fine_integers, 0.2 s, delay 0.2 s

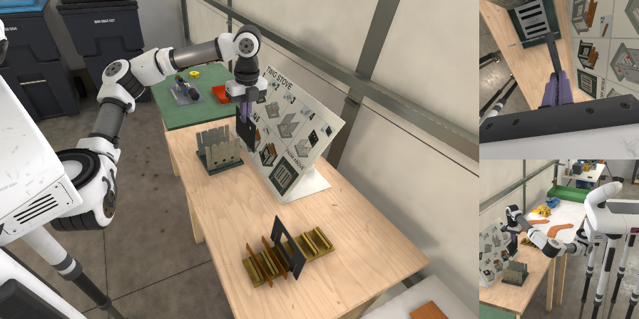R 723 -22 229, 0 0 -100, 95 -33 0, 2. Base. Camera 230 -477 653, 54 52 -67, 70 -71 2
72251,-2190,22906,25555,18205,22,215,0,0,0

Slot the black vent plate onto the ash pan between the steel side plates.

74530,6588,22180,25546,18266,47,349,-10,-10,-4
